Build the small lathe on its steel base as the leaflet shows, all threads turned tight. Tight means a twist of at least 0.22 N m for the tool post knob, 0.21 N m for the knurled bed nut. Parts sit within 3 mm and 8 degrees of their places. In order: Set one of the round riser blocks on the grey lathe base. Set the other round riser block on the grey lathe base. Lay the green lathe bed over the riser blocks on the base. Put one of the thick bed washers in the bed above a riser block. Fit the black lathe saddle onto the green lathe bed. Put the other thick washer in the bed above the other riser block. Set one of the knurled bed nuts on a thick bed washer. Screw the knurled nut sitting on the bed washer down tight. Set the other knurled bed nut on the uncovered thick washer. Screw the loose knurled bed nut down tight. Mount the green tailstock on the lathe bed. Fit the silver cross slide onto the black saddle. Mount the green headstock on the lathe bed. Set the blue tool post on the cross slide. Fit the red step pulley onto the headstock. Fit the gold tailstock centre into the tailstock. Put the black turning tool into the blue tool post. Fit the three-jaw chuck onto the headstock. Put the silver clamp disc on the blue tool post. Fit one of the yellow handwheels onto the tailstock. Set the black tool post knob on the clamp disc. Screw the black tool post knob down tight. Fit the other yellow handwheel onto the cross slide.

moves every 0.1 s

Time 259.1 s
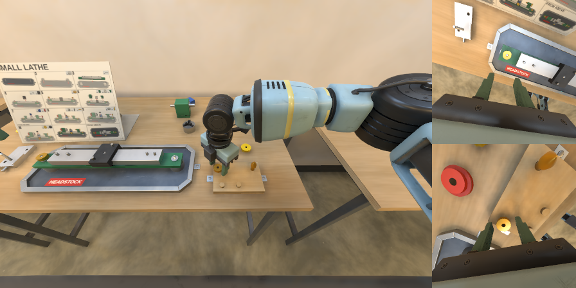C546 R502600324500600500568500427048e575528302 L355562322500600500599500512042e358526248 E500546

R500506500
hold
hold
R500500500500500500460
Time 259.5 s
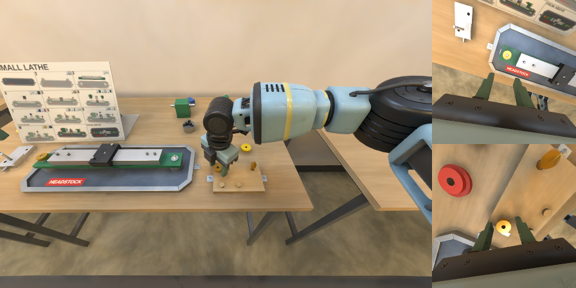C546 R502601324500600500568500427048e575529302 L355562322500600500599500512042e358526248 E500546

R500500500500500500460
R500500500500500500460
R500500500500500500469
hold
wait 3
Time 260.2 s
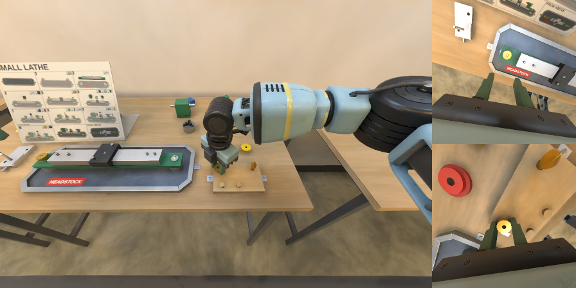C546 R502601324500600500568500427029e575529302 L355562322500600500599500512042e358526248 E500546

R500490500
R500481499500499500500e502486498
R499478497500490500500
R498482494500479500500
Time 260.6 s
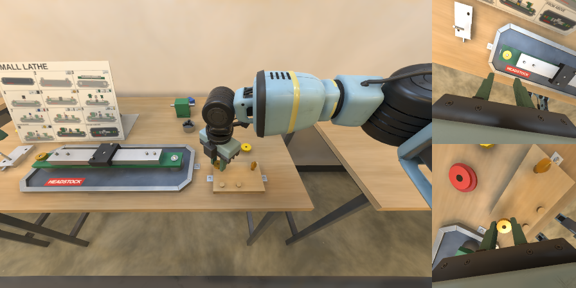C546 R502593323500600500575500434029e575524302 L355561322500600500599500512042e358526248 E500546

R497487492500471500500
R497493491500468500500
R497496490500467500500e499499500
R497496490500467500500e499499500
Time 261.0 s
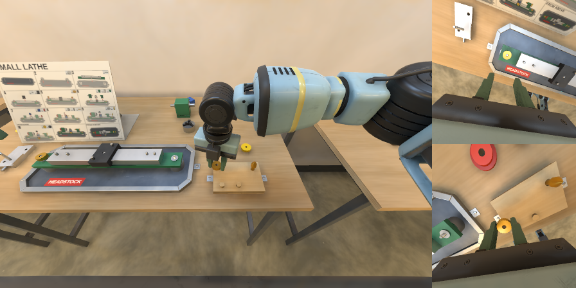C546 R501590319500600500597500476029e575524302 L355561322500600500599500512042e358526248 E500546

R496497491500467500500e499499500
R496498491500466500500e500500500
R497497491501466500500e500500500
R497497490501466500500e500500500
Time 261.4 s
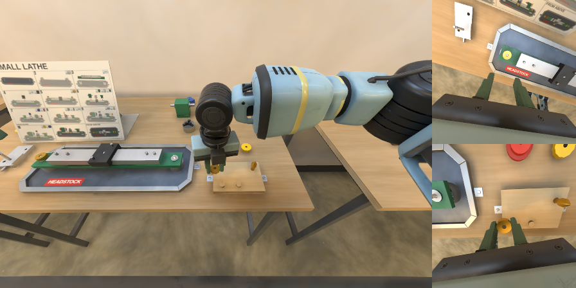C546 R499588315500600500597500525029e575523302 L355561322500600500599500512042e358526248 E500546

R497498490500467500500e500500500
R497497491500467500500
R497497491500467500500
R497497491500466500500
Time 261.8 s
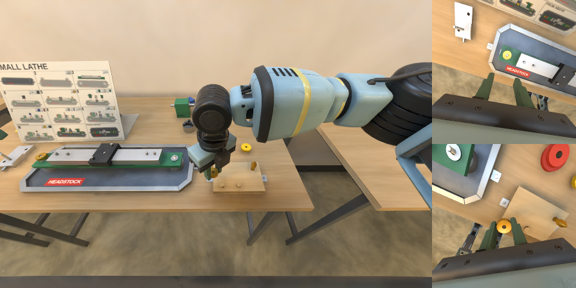C546 R498587311500600500573500568029e575524302 L355561322500600500599500512042e358526248 E500546

R496497491500466500500
R496497491500467500500e497498500
R497498490501466500500
R497497490501466500500
